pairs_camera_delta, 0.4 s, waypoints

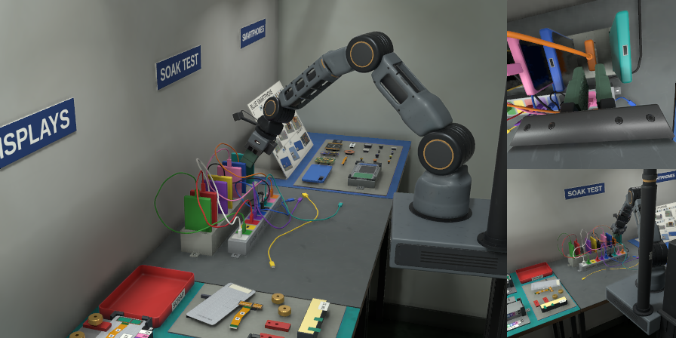R -15 -27 2001, -48 77 43, 30 -32 90, 14. Base. Camera 802, 0 -94 -34

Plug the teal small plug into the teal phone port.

position x=+14 y=-36 z=-18 rotation rx=+0.0 ry=+0.1 rz=-0.1 | base forward=+0 left=+0 turn_left=+0.0
